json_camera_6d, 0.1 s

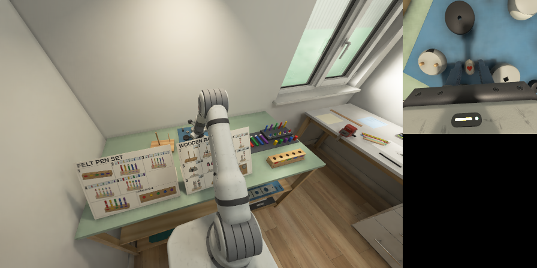R -45 56 1015, -19 61 77, 63 -53 57, 33. Base. Camera 755, 0 -73 -68
{"arm": {"position": [-0.045, 0.056, 1.015], "rotation": [-0.750, -0.596, 0.287, 0.634, -0.526, 0.567], "gripper": 0.033}, "base": [0.000, 0.000, 0.000]}

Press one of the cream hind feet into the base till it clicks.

{"arm": {"position": [-0.045, 0.056, 1.015], "rotation": [-0.750, -0.596, 0.287, 0.634, -0.526, 0.567], "gripper": 0.014}, "base": [0.000, 0.000, 0.000]}
